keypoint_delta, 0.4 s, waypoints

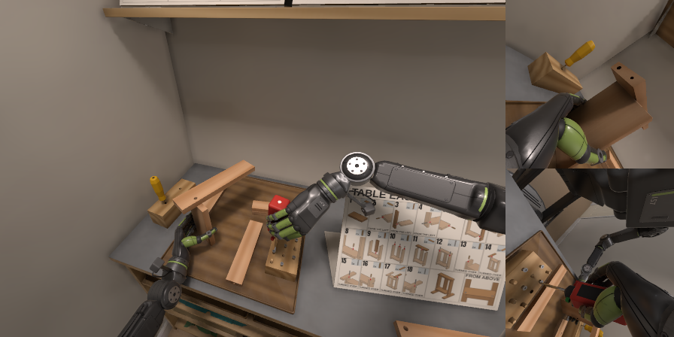R 72 432 329, -60 71 38, -46 8 -88, 36, tips 14 22 124, 22 73 126, 4 72 125, -12 71 122, -28 70 109. L -159 554 428, 74 -10 67, 67 0 -74, 82, tips 15 1 124, 21 -103 125, 4 -89 126, -12 -93 122, -28 -101 104. Base. Head -13 38. Camera 636, 0 61 79, 100 0 0

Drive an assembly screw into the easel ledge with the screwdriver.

R501497500493502488507499513t501540484i499478494m500488497r501494499l500497500 L501501500489497511509499489t498444491i500521504m501512498r501509500l499510504 B500500500
